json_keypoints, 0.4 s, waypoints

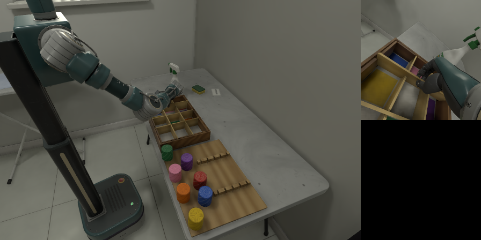R 539 64 83, 0 7 -100, 20 98 7, 0, tips 14 39 123, 23 53 125, 4 53 125, -10 42 56, -22 41 51. Base. Camera 47 -879 815, 41 66 -63, 85 -53 0
{"arm": {"points": [538.8, 56.0, 202.3, 537.0, 54.7, 81.9, 541.1, 74.2, 83.3], "thumb": [14.4, 39.0, 123.4], "index": [22.5, 53.2, 124.5], "middle": [3.8, 53.2, 124.5], "ring": [-9.8, 42.5, 55.7], "little": [-22.2, 41.3, 50.7]}, "base": [0.0, 0.0, 0.000]}

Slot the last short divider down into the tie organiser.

{"arm": {"points": [534.9, 56.6, 192.2, 533.6, 55.1, 71.8, 537.7, 74.7, 73.2], "thumb": [19.0, 70.0, 107.6], "index": [19.2, 35.6, 115.9], "middle": [5.2, 39.7, 116.9], "ring": [-9.9, 42.6, 55.5], "little": [-22.0, 41.3, 50.6]}, "base": [0.1, 0.1, 0.000]}
